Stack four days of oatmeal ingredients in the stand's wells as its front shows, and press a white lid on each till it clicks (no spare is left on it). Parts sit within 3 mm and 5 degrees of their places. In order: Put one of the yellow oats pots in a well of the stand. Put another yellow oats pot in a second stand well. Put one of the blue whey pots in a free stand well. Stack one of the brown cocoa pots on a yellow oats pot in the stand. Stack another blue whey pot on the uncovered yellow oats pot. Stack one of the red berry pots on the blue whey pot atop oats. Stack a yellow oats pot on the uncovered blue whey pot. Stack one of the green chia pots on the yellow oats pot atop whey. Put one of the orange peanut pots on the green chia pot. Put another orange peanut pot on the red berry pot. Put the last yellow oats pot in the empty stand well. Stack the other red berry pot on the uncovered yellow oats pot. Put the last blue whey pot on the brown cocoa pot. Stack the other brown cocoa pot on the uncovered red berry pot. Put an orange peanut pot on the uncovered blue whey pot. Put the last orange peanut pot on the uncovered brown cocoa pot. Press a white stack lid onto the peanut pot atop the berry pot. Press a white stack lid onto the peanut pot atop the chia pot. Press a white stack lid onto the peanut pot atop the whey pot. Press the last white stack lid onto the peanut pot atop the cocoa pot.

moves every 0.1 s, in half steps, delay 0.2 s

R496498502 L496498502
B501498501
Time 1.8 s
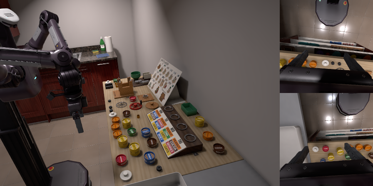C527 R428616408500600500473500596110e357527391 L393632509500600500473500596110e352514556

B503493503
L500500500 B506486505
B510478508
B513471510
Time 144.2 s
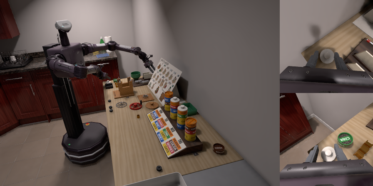C527 R402672682530564570592500460047e381607559 L526672710555576467449500414048e413599738

R502502486501500498500 L503500484
R499506489 L502506486
R498514496 L497512495
R498520499e502506504 L496520499
R497524500 L496526502501500498500
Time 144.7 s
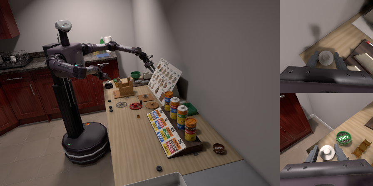C527 R402674680531564571592499461047e380608558 L527674707555576467449500414048e414601736

R498520499 L496522499
R498514499 L496512499
hold
L496498499
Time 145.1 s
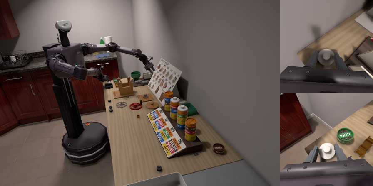C527 R402679680531564570592499461047e380610558 L527679708556576467449500414048e414603735

R497500497500500500465 L496498499500500500465
hold
hold
hold
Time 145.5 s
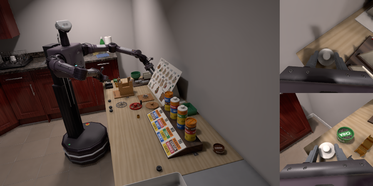C527 R402679680531564570592500460047e380610558 L527680708556576467449500414048e414604734

hold
hold
R497498500 L496494499
R497494500 L496486499
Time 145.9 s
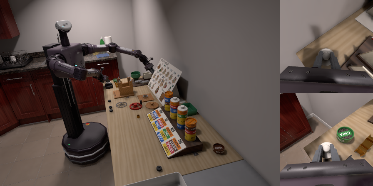C527 R402679680531564570592500460021e380610558 L527680708556576467449500414022e414604734

R498488499 L494476498
R498478499 L494458495
R497470497 L492440491
R497464497 L488424484
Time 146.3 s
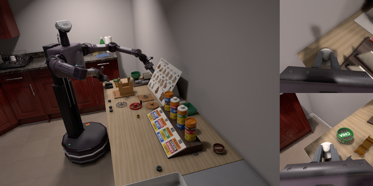C527 R402678680531564570592500460021e380610558 L527676708556576467449500414022e414602735

R496460499 L483416474
R497462500 L473420458
R497468500 L467434444
R498476499 L461452429e495472503
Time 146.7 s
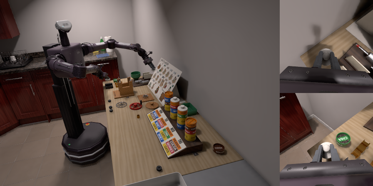C527 R402669680531564570592499460021e380604557 L524658702556576467449501414021e411593741

R498486499 L455466418e496478502
L452472415
L452470415
L454472417
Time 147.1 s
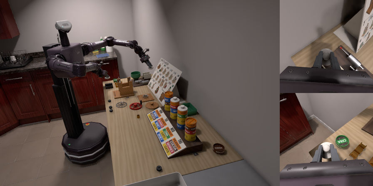C527 R402665680531564570592500460021e381602557 L515649685556576468449501414021e409588743

L455474421
R497498497 L462478432
L470480444
L478486459
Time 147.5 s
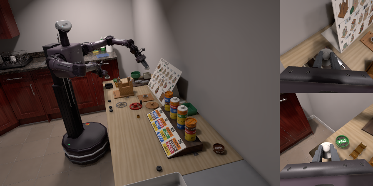C527 R402666680531564570592500460021e381602557 L506644668556576467449501414021e411586740

L486492474
L491496489
hold
hold
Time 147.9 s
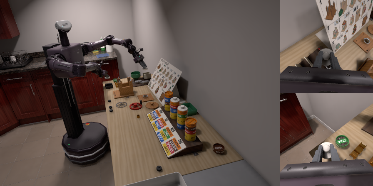C527 R402666680531564570592500460021e381602557 L502642662556576467449500414021e412585738

hold
hold
R498498499
hold
L498500499
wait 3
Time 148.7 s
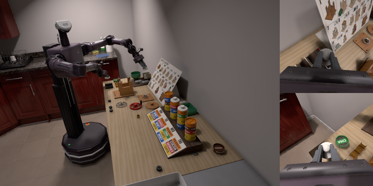C527 R402665680531564570592500460021e381602557 L503643662556576467449500414021e412585738

B501498500
B503493502
B506487504
B509480506
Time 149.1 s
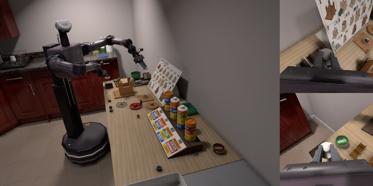C527 R402666680531564570592499461021e381602556 L503643662556576467449500414021e412585737

B512473508
B514466510
B517461512
B520456513
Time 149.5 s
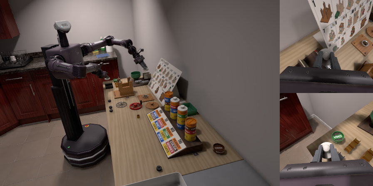C527 R403666669529564571593500463021e385602545 L504643653556576469451500413021e412585727

B522451515
B523447516
B525444517
B527441518
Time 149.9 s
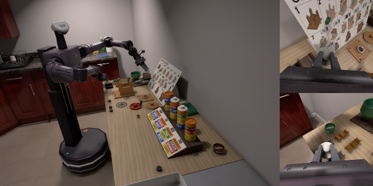C527 R406666652526564572594500467021e391602531 L507643641558576471455500411021e412585713

B528439519
B528437519
B528437519
B529437519
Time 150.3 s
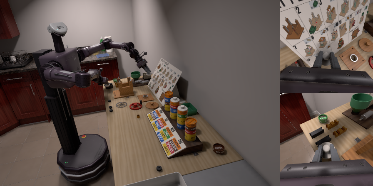C527 R410665629522564574596500472021e402602507 L512643623559576474460500408021e412585690

B529438519
B527439518
B526441518
B525444517
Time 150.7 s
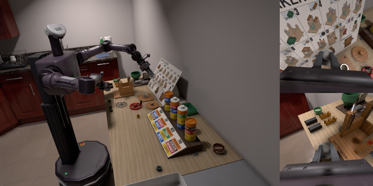C527 R418666601517564575598500478021e419602476 L520643602561576478466500406021e416585660

B523448516
B521453514
B519457513
B517462512
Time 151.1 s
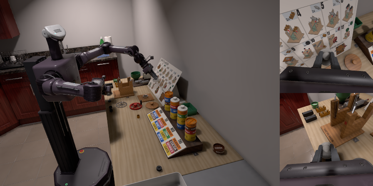C527 R424665580513564576599500483021e432602456 L526643586562577481471501404021e419585639

B514468510
B511475507
B508482505
B505488504
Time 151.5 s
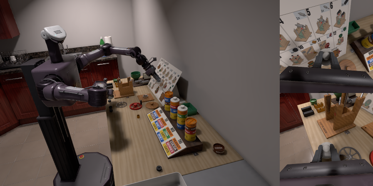C527 R429665567511564576599500486021e441602444 L530643577562577483474501404021e422585627

B502494502
hold
hold
hold
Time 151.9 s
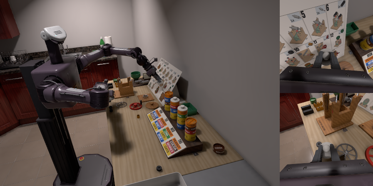C527 R430665565510564576599500487021e442602441 L531643575562576484474501403021e423585624

hold
hold
hold
hold
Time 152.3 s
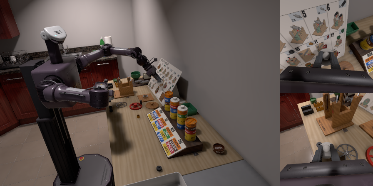C527 R430666565510564576599500487021e442602441 L531643575562576484474500403021e423585624

hold
L499494489
L501488477
L504482459
L509474441
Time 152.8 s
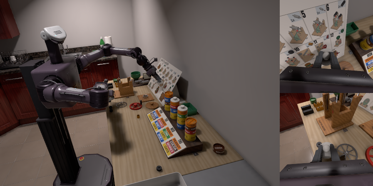C527 R429666565510564576599500487021e442602441 L531642575562576484474500403021e423585624

L512468423
L514466411
L514466406
L514466403
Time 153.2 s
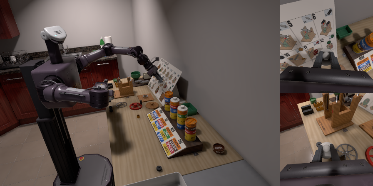C527 R430666565510564576599500487021e442602441 L534637563562576484474500403021e429582616

L514468403
L515470404
L516474403
L515482404500502500500
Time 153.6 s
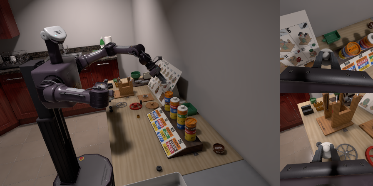C527 R430666565510564576599500487021e442602441 L537631541562577484474500403021e437579601

L510498419
L507512437
L505518461
L500516482
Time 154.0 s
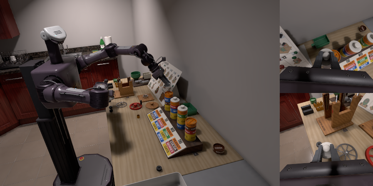C527 R430665565510564576599500487021e442602441 L541628521562577483473500404021e441577581

L497508495
L497502500
hold
hold
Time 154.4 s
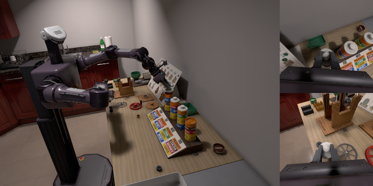C527 R430665565510564576599500487021e442602441 L542631515562577483473500404021e442579576

hold
hold
L496498502
L495498503
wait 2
